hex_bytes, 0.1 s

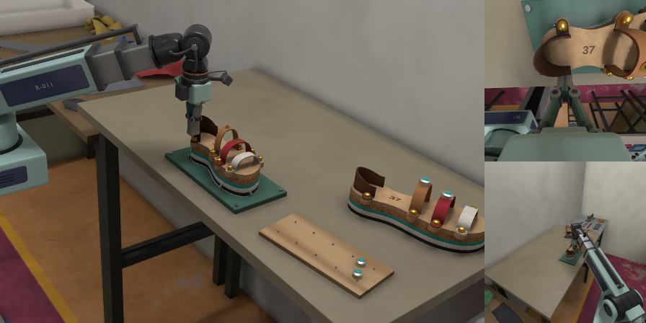R -77 686 1407, 0 100 0, 60 0 -80, 0. Base. Camera 795, 3 48 88, 100 -7 0

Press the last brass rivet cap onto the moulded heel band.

800800826800800800FFF800800800
